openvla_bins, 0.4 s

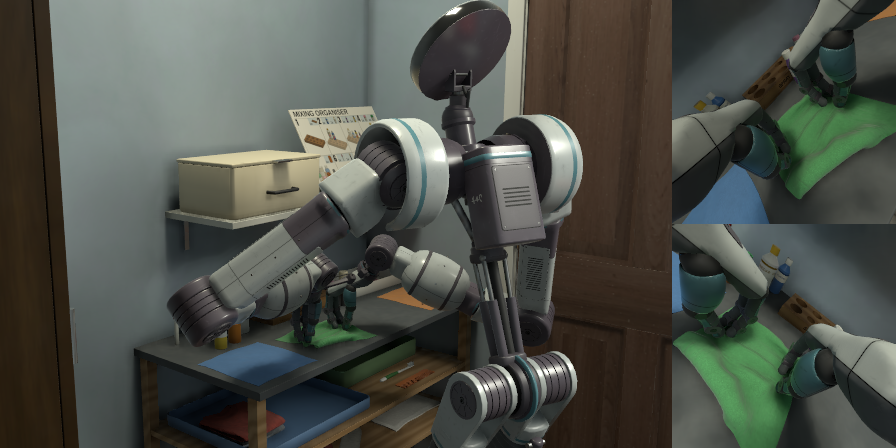R 20 289 2202, 1 98 19, -83 -10 54, 0, tips 21 50 154, 30 81 154, 6 61 154. L -80 311 2098, 0 98 19, 44 17 -88, 0, tips 22 -54 151, 30 -75 154, 6 -63 153. Base. Camera 718, 0 -98 -19

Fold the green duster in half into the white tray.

128 129 128 128 128 128 0 128 133 127 128 125 128 128 127 128 128 128 128 128 128 128 0 128 128 128 128 128 128 128 128 128 128 128 128
